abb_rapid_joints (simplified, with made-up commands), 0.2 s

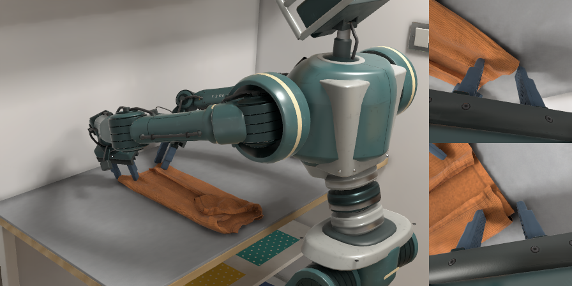R joints 73 -3 -86 22 -76 63 -54, 628 11 804, 6 45 -89, 95 -31 -9, 49. L joints 74 26 -93 50 108 -58 -47, 620 150 806, 12 -43 -89, 90 43 -9, 48. Torso joints 379. Base. Camera -683 1073 1545, 66 -65 -37, -69 -72 4
T_ROB_R: MoveAbsJ [73.1,-3.2,-86.3,22.1,-76.0,62.6,-53.5], v10, fine, tool0;
T_ROB_R: g_MoveTo 49.1;
T_ROB_L: MoveAbsJ [74.5,25.8,-92.5,50.4,108.4,-58.2,-47.1], v10, fine, tool0;
T_ROB_L: g_MoveTo 48.3;
Set_torso [379.5];
Set_base [0.0,0.0,0.0];

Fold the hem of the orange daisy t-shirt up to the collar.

T_ROB_R: MoveAbsJ [72.4,-5.7,-85.9,17.0,-75.6,62.8,-56.3], v150, fine, tool0;
T_ROB_L: MoveAbsJ [73.6,25.1,-92.3,49.2,108.2,-57.7,-47.8], v50, fine, tool0;
Set_base [0.0,0.2,0.0];
